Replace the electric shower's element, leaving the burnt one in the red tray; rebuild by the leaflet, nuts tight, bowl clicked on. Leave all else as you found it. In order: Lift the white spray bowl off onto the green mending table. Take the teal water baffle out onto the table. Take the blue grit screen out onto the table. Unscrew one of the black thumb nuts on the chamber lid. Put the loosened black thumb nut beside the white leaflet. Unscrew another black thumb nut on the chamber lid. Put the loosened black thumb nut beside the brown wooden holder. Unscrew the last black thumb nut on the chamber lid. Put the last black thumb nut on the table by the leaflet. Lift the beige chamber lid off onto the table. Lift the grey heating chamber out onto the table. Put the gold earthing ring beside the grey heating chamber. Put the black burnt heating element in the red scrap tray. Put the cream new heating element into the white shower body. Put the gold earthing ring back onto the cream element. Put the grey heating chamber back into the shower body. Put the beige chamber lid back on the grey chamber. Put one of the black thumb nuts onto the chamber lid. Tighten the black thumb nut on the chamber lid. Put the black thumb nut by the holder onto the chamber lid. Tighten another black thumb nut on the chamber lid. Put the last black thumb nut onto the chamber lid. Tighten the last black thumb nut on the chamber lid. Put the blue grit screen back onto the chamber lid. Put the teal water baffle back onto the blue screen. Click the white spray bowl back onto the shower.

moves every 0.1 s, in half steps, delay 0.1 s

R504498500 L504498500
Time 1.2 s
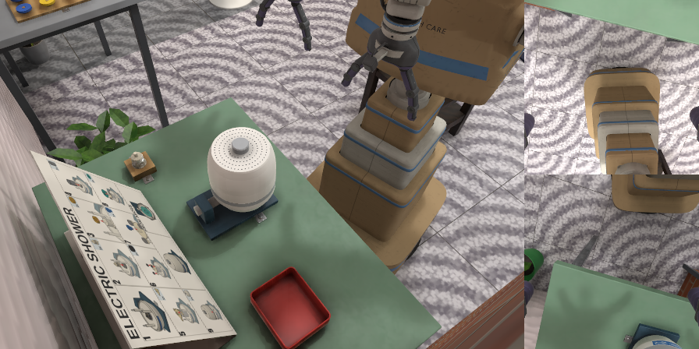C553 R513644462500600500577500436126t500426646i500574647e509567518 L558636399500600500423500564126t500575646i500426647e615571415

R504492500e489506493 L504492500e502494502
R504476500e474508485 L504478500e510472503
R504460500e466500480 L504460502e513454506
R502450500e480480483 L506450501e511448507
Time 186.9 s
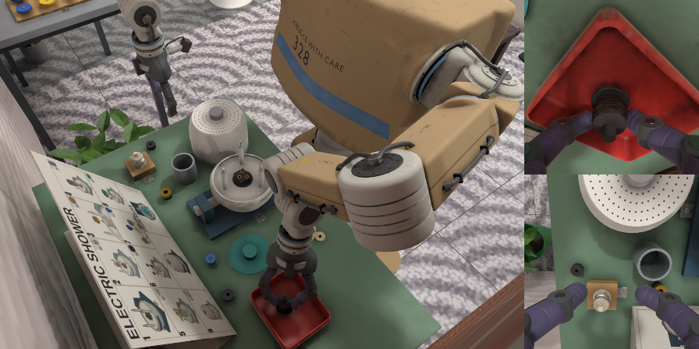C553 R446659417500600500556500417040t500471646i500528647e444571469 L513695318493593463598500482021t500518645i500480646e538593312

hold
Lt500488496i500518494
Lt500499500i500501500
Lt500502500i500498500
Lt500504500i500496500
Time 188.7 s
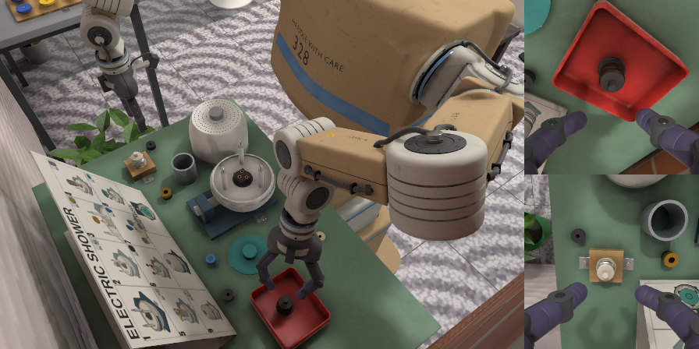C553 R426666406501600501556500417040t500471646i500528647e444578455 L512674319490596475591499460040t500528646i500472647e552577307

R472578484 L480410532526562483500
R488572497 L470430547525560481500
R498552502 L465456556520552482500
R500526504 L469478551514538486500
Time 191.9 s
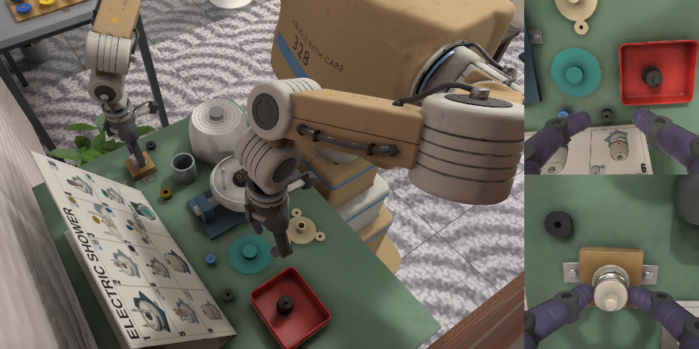C553 R424693406500600500556500417025t500478646i500520646e440596452 L504659333500600500556500417034t500526646i500475646e551570312

Rt500511495i500481492
Rt500519491i500471486
Ri500473487
Rt500519492i500472487
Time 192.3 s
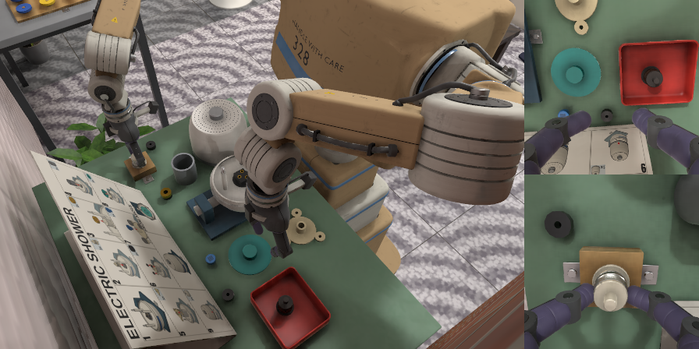C553 R424693406500600500556500417022t500480645i500518645e440596452 L504659333500600500556500417034t500526646i500475646e551570312

hold
hold
R502480502
R502460502
R506436501
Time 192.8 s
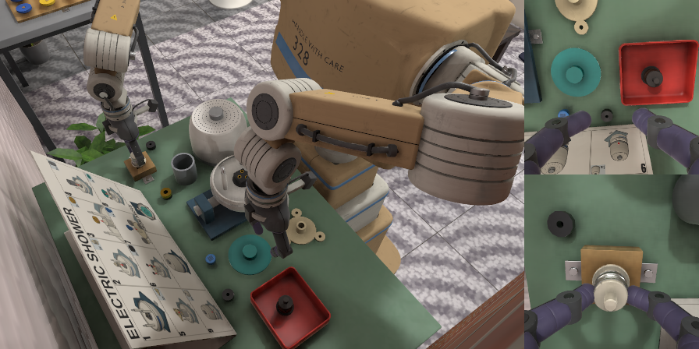C553 R424690406500600500556500417022t500480645i500518645e440595452 L504659333500600500556500417034t500526646i500475646e551570312

R514416498e512448503
R529408494e518440498
R546406488
R563418484
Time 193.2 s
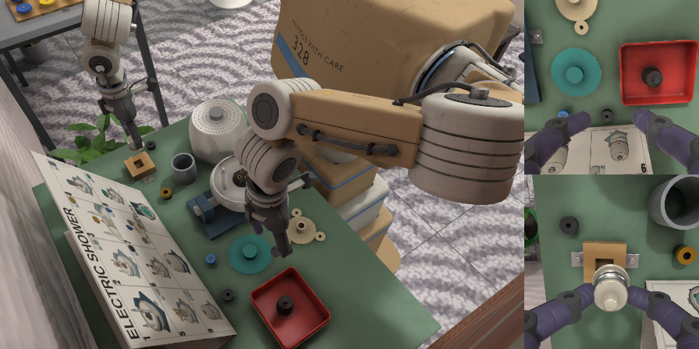C553 R428673405499600499556500417022t500480645i500518645e442584455 L504659333500600500556500417034t500526646i500475646e551570312

R577428477
R588442475
R596452472e536460472
R600464470e540462467
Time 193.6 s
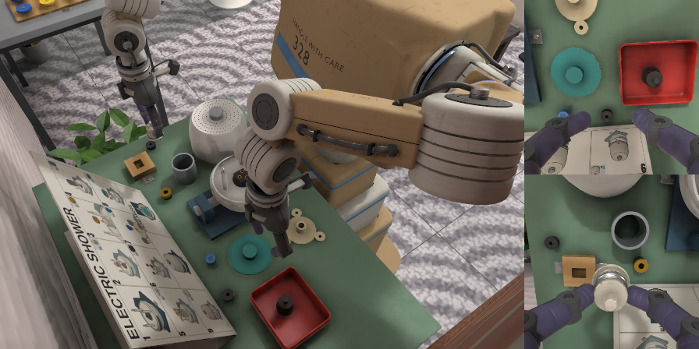C553 R447658399499600500556500417021t500480645i500518645e449572452 L504659333500600500556500417034t500526646i500475646e551570312

R602472471e537476462
R605478469e535488458
R605484469e536494454
R605488469e540496453
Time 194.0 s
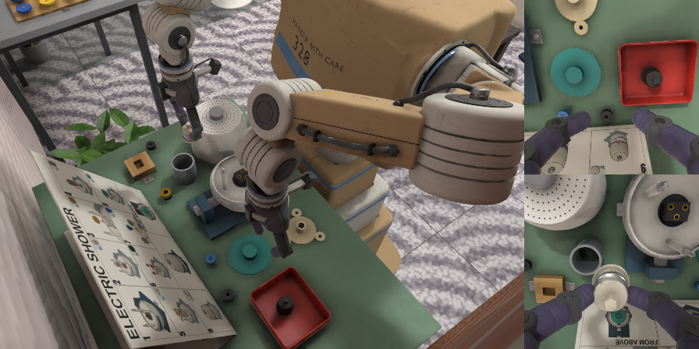C553 R466654393499600500556500417021t500480645i500518645e455568446 L504659333500600500556500417034t500526646i500475646e551571312

R605494469e543500449
R592512473e538512450
R577534479e530524453
R544558489
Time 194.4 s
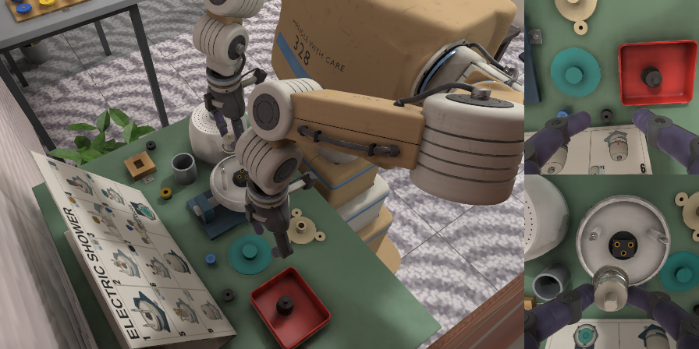C553 R487655386499600500556501417021t500480645i500518645e464568435 L504659332500600500556500417034t500526646i500475646e551570312

R514574498
R502568502
R500546504
R500522504
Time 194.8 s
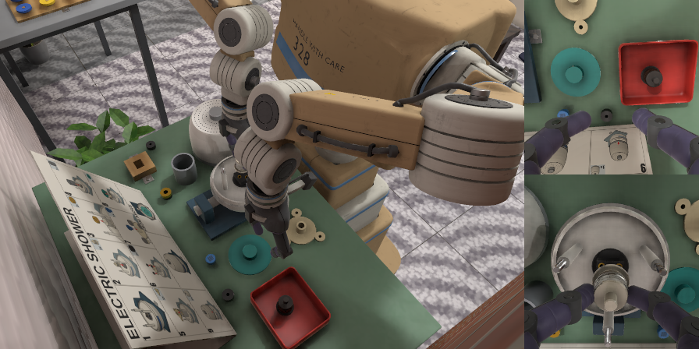C553 R490670385500600500556500417021t500480645i500518645e465579428 L504659332500600500556500417034t500526646i500475646e551571312

hold
hold
hold
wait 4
R498504502
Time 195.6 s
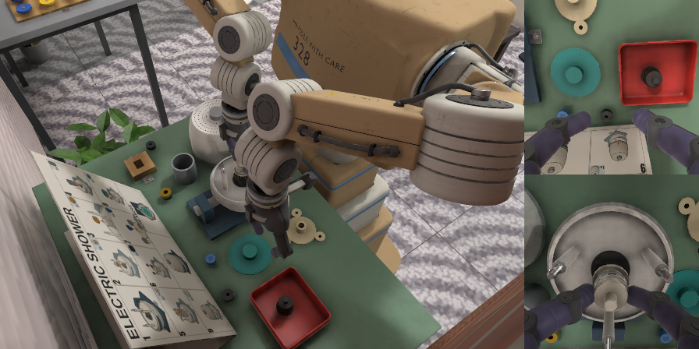C553 R490671385500600500556500417021t500480645i500518645e464579428 L504659332500600500556500417034t500526646i500475646e551571312

R496512501
R498512502
R500510504
L501496504
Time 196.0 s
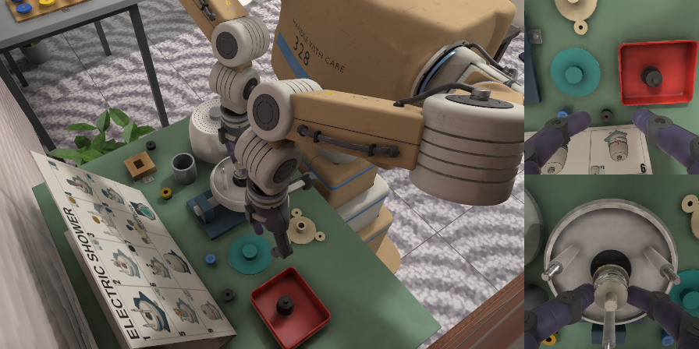C553 R489674385500600500556500417021t500480644i500518645e464581427 L504659332500600500556500417034t500526646i500475646e551571312

hold
hold
hold
R501502504500490500500
R501502504500482500500
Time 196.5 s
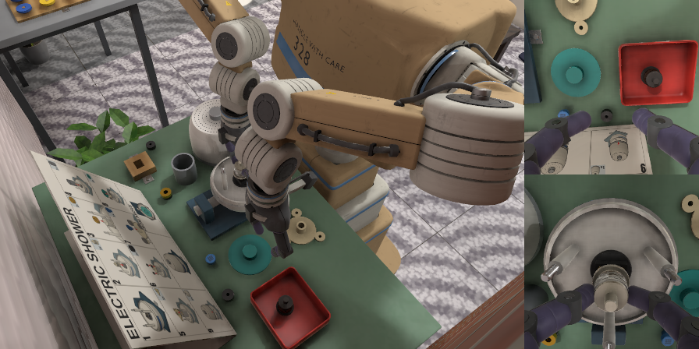C553 R489674385500600500556500417021t500480644i500518645e464581427 L504659333500600500556500417034t500526646i500475646e551570312

R501502504500486500500
hold
hold
R500502504500510500500
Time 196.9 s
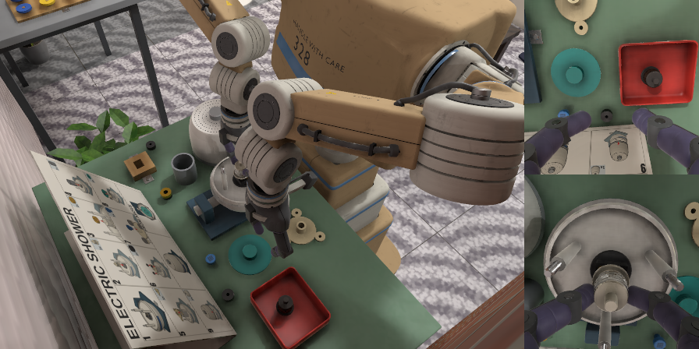C553 R490674385500600500563500422021t500480644i500518645e464581427 L504659333500600500556500417034t500526646i500475646e551571312

R500502504500518500500
R500502504500522500500
R500502504500522500500
R501502504500514500500
